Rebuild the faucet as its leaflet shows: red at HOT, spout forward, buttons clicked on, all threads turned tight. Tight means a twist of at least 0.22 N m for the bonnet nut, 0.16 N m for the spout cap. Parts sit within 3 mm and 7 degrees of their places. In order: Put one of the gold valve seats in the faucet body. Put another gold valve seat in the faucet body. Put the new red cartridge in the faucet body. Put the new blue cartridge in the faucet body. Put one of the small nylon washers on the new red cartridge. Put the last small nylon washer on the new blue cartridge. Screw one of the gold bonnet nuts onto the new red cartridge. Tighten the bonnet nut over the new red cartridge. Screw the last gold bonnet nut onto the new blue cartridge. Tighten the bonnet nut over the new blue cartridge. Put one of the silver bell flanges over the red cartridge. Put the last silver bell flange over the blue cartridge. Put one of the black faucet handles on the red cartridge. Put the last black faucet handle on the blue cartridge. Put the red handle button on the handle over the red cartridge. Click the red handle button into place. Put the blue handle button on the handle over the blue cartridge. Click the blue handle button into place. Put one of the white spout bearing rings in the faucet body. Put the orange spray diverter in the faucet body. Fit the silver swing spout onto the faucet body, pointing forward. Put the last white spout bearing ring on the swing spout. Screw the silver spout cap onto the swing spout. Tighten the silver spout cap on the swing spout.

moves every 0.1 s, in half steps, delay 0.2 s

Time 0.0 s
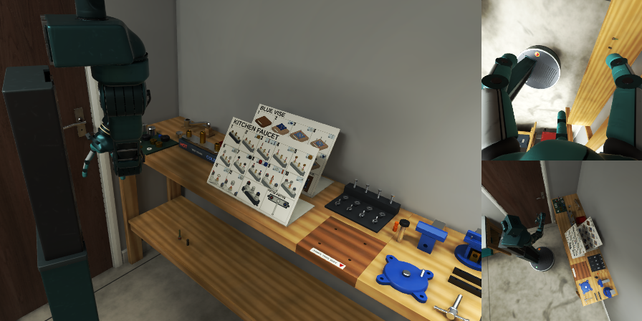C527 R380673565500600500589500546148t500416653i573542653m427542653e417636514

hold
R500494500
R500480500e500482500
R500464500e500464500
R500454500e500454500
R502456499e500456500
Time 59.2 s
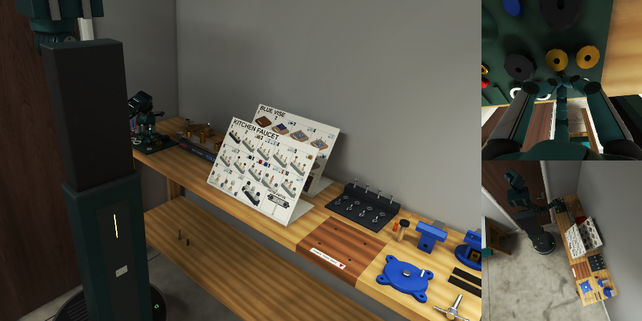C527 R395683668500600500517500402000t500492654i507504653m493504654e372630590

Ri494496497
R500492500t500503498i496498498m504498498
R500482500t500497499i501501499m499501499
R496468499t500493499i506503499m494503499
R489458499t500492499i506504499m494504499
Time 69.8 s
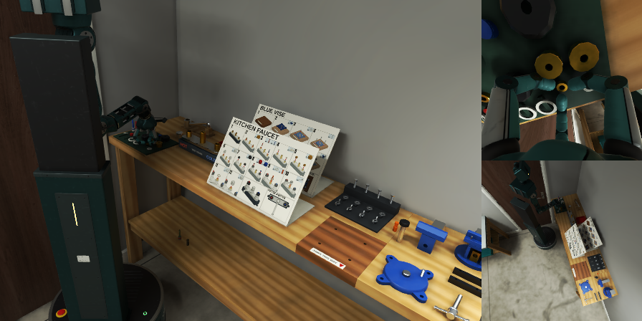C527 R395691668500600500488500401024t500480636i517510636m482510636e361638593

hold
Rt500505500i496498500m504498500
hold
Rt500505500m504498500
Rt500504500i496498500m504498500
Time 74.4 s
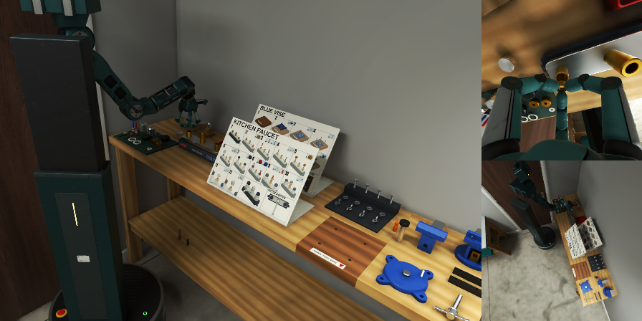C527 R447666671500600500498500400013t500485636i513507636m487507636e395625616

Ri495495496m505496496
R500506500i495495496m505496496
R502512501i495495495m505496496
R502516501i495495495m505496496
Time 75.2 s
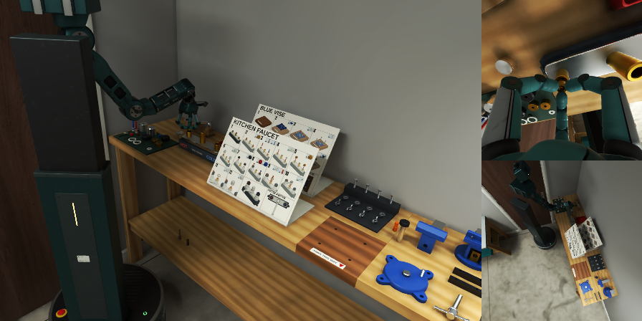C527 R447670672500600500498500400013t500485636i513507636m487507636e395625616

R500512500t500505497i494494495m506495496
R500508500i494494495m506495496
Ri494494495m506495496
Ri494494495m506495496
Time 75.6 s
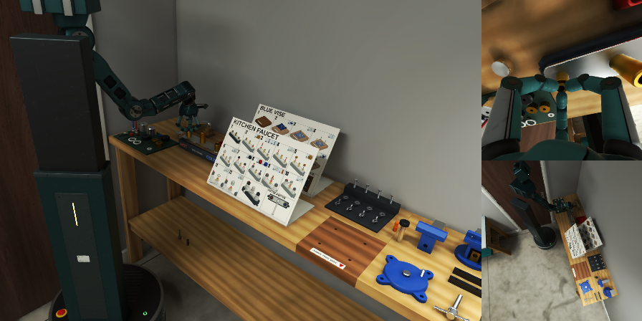C527 R447672672500600500499500400013t500485636i513507636m487507637e395625615

Ri494494495m506495495
Rt500504497i495495496m505496496
Rt500501499i498498499m502498499
Rt500499500i501500500m499500500
Ri501501500m499501500
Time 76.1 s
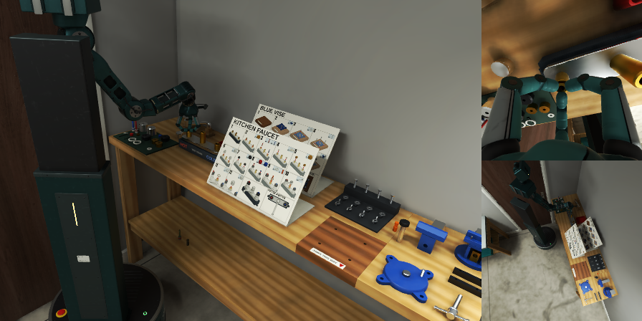C527 R447672672500600500499500400013t500485636i513507636m487507637e394625615

Rt500498500i502501500m498501500
Rt500495500i505503500m495503500
Rt500494500i505503500m495503500
hold
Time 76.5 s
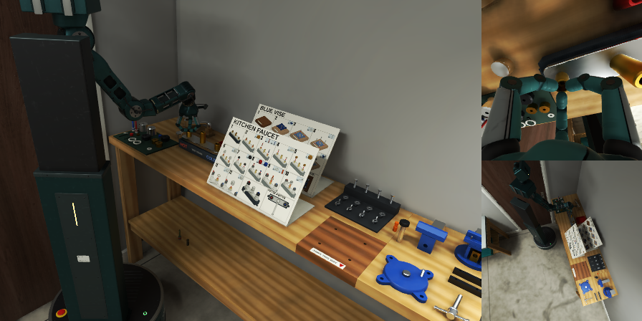C527 R447672672500600500499500400016t500484636i514508636m486508637e394625615

hold
hold
hold
hold
R497484501
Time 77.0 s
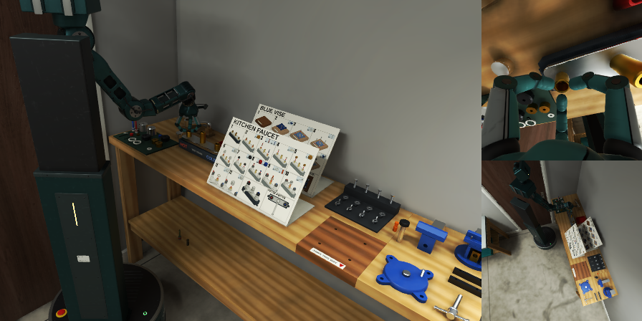C527 R447672672500600500499500400026t500478636i519511636m482511637e394625615

R494470501t500498500i502501500m498501500
R484462506500494500500t500496500i503502500m496502500
R468462513500486500500i503502500
R451472521500476500500
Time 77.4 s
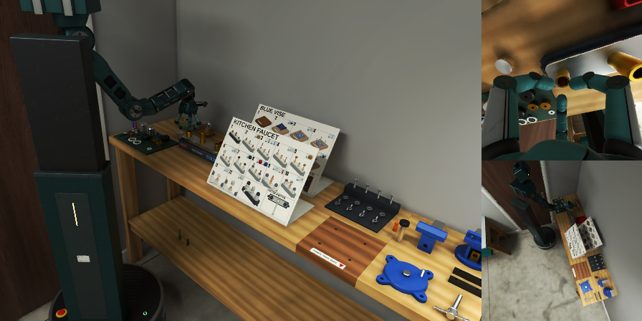C527 R446667672500600500500500400030t500477636i520512636m480511637e394625616

R437486524498466499500
R431494527500462500500
R427496529499462502500
R427498529499462502500
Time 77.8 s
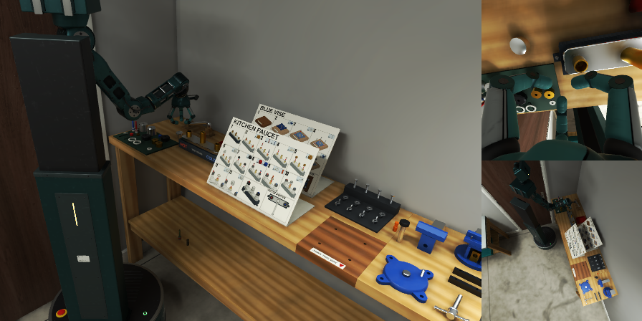C527 R433663677501600500522500402034t500475636i522513637m478513637e390626618

R428498527500462500500
R428500527500462500500
R429502528499462502500
R432504528499464502500
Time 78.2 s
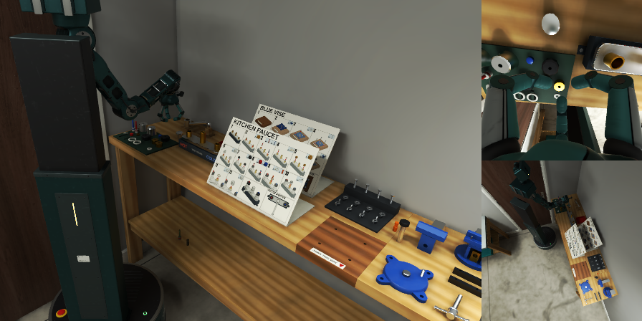C527 R418663683501600500548499412034t500474636i522513637m478513637e386627620

R435504527501466503500
R433506526502464501500
R431506527500462500500
R429508526499462502500
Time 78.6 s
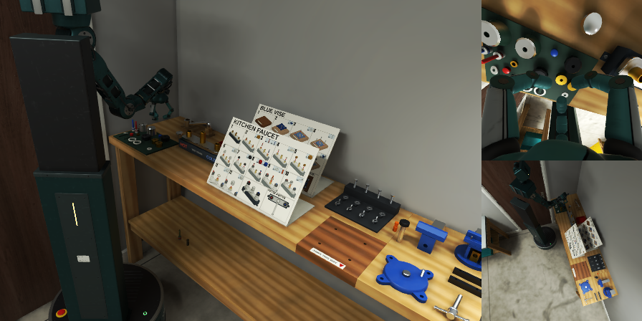C527 R404664689501600500570500428034t500474636i522513637m478513637e381627624

R431508527499462502500
R431510527502464501500
R432510528502464501500
R434514524500462500500
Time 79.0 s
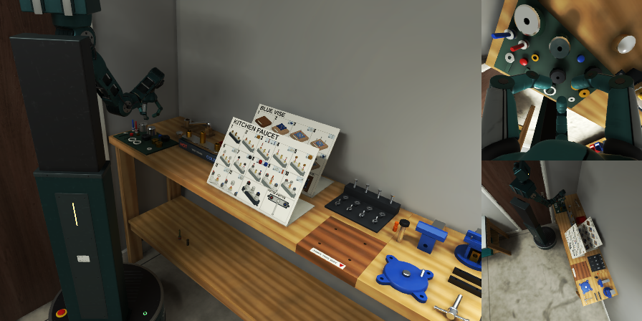C527 R389666695501600500587499450034t500474636i522513637m478513637e377626628

R441520522500464500500
R456538517500476500500
R471552512501488503500
R485552505
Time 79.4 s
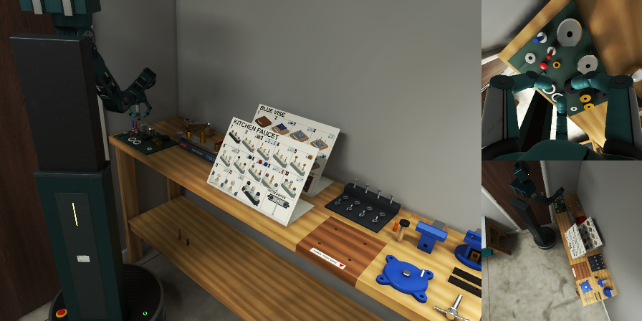C527 R377671699501600500596499472034t500474636i522513637m478513637e373625633

R494540501500498500500
R501522498
hold
hold
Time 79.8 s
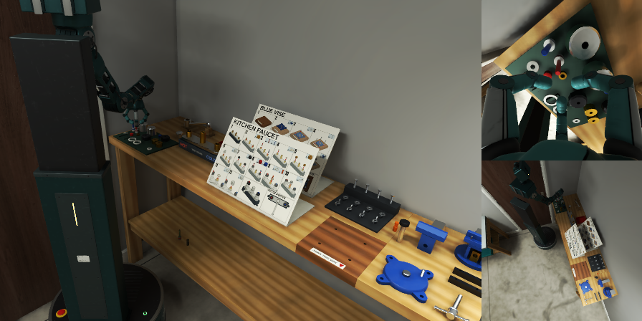C527 R375679700500600500597500475034t500474636i522513637m478513637e372625633

R500500500
hold
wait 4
R500510500
R502522501
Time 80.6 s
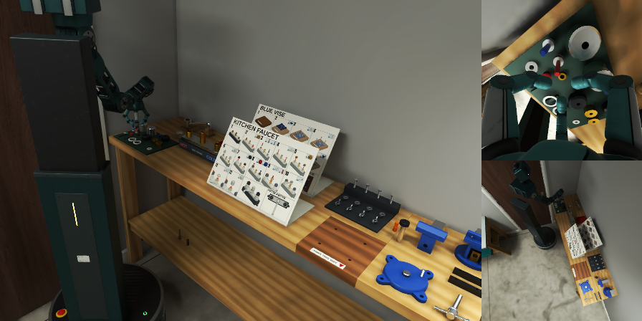C527 R375679700500600500597500475034t500474636i522513637m478513637e372625633

R502534501
R500538500
R500540500
R500536500
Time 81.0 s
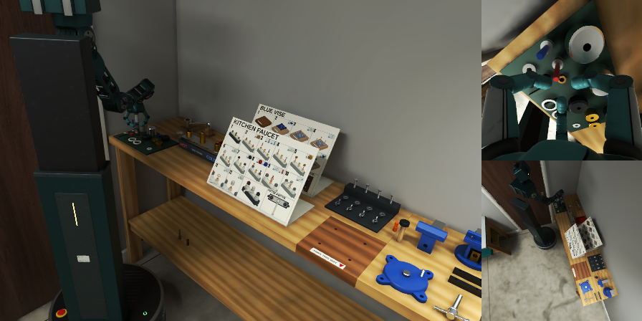C527 R375684700500600500597500475034t500474636i522513637m478513637e372625633

R500526500
R500518500
hold
hold
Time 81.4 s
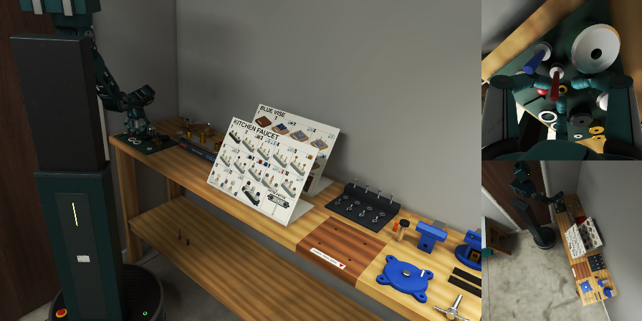C527 R375691700500600500597500475034t500474636i522513637m478513637e372624633

hold
Rt500506500i496497500m505497500
hold
Ri496497500
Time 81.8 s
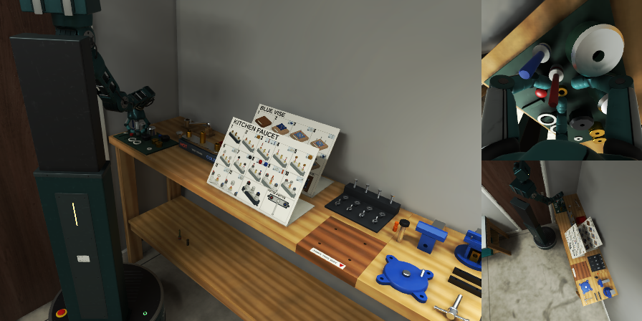C527 R375692700500600500597500475033t500475636i521512637m478512637e372624633

Rt500503500i495497500m505497500
Rt500503500m505497500
Rt500503500i495497500m505497500
Rt500504500i495497500m505497500
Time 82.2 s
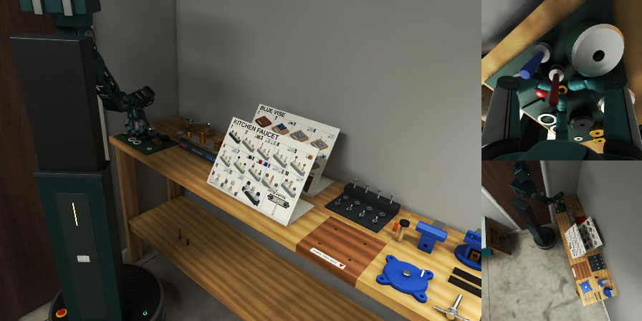C527 R375692700500600500597500475020t500481636i516509637m485509637e372624633

Rt500504500i495497500m505497500
Rt500501500i500500499m501500499
Rt500501498i497498497m503498497
Rt500502497i495497495m505497495
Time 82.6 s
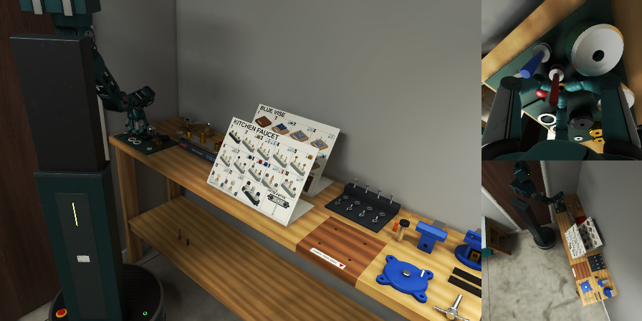C527 R375692700500600500597500475013t500484637i513507638m488507638e372624633

Ri495497497
Rt500503498m506497496
Ri494497497
Rt500504498i493496496m507496495
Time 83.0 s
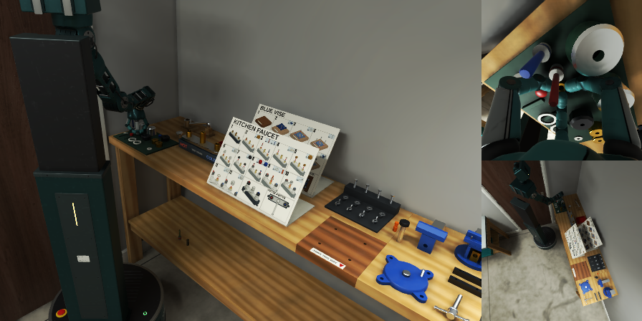C527 R375692700500600500597500475013t500484636i513507636m488507637e372624633

hold
hold
R500488500
R500472500
R500456500i493496495
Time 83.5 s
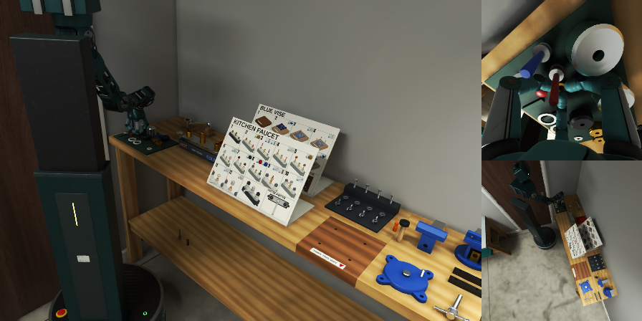C527 R375692700500600500597500475013t500484636i513507636m488507637e372624633

R498446499
R500442500
R500440500
R508434498
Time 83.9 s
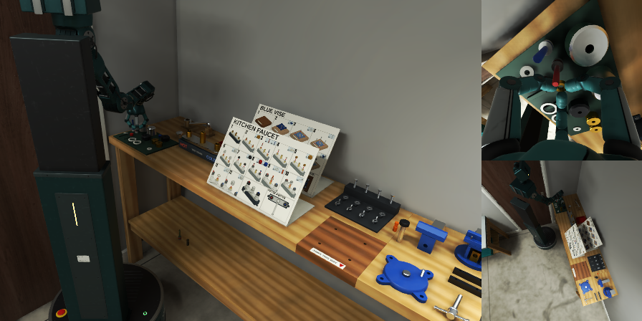C527 R375682700500600500597500475013t500484636i513507637m488507637e372625632

R518434495500504500500
R539446484500516500500
R559462474499530502500
R577472469499536502500
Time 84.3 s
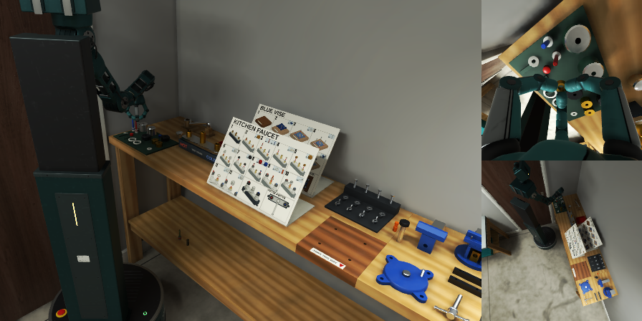C527 R377668699500600500596500472013t500484636i513507637m488507637e374625632

R584474469500538500500
R585476467500538500500
R584476466498538499500
R582476465498536499500
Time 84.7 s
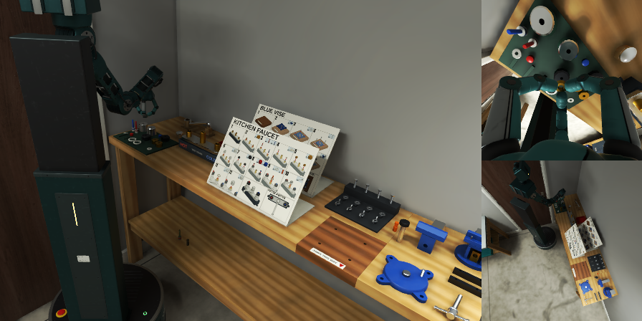C527 R394662693500600500586501448013t500484636i513507637m488507637e380626628

R581476462501536498500
R580478456501538498500
R580480454498538499500
R576480451498538499500
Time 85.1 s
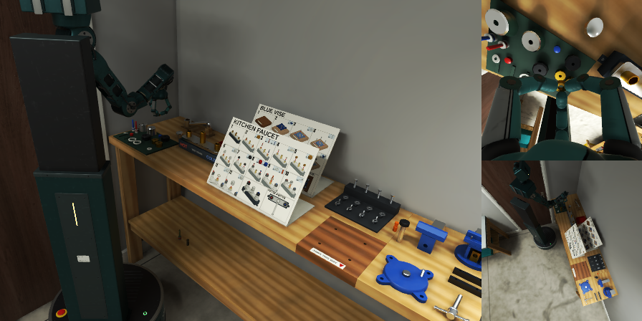C527 R411657685500600501568501427013t500484636i513507637m488507637e387626623

R574480448500538500500
R571480445500536500500
R568480442498536499500
R568480442498538499500
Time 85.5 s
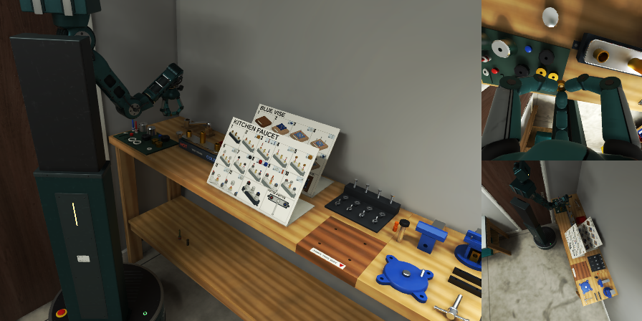C527 R427653674499600500545501411013t500484636i513507637m488507637e393625618

R567482443498538499500
R567484448501534498500
R565486454501530498500
R564488460498528499500
